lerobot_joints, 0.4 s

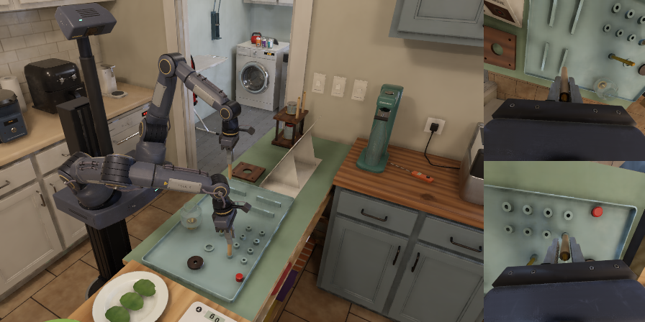R joints 2 65 34 63 -58 63 26, 641 -58 961, 19 5 -98, 27 -96 0, 21. L joints -33 26 -36 94 -5 65 17, 470 219 1096, 1 -1 -100, 25 -97 1, 15. Torso joints 588. Base. Camera 1099 -818 1817, -42 75 -51, 87 49 2
{"right_j1.pos": 1.9, "right_j2.pos": 64.7, "right_j3.pos": 34.0, "right_j4.pos": 63.3, "right_j5.pos": -57.8, "right_j6.pos": 63.2, "right_j7.pos": 26.1, "right_grip.pos": 19, "left_j1.pos": -32.9, "left_j2.pos": 25.6, "left_j3.pos": -35.9, "left_j4.pos": 93.8, "left_j5.pos": -5.4, "left_j6.pos": 64.5, "left_j7.pos": 16.8, "left_grip.pos": 13, "t1.pos": 587.7, "forward.pos": 0.0, "left.pos": 0.0, "turn_left.pos": 0.0}

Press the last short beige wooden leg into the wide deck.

{"right_j1.pos": 2.1, "right_j2.pos": 64.0, "right_j3.pos": 35.4, "right_j4.pos": 63.1, "right_j5.pos": -58.2, "right_j6.pos": 64.7, "right_j7.pos": 26.1, "right_grip.pos": 0, "left_j1.pos": -33.3, "left_j2.pos": 26.3, "left_j3.pos": -35.6, "left_j4.pos": 91.8, "left_j5.pos": -5.1, "left_j6.pos": 66.0, "left_j7.pos": 17.3, "left_grip.pos": 0, "t1.pos": 587.3, "forward.pos": 0.0, "left.pos": -0.1, "turn_left.pos": 0.0}
